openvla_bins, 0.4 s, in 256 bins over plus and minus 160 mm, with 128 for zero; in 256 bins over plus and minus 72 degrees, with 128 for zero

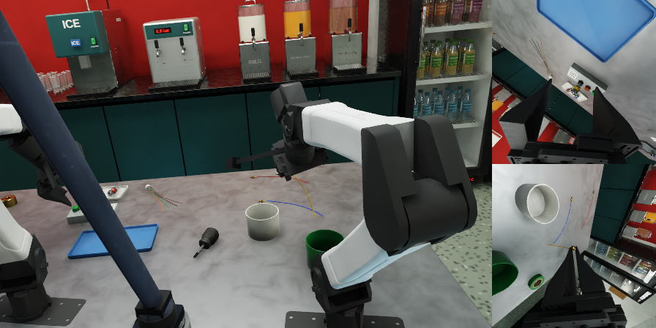R 75 17 844, 13 27 95, -32 -90 30, 7. L -411 75 961, 34 53 78, -84 55 -1, 75. Camera 527, -9 -92 -39

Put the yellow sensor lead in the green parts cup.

132 123 54 127 119 145 0 128 128 128 128 128 128 255
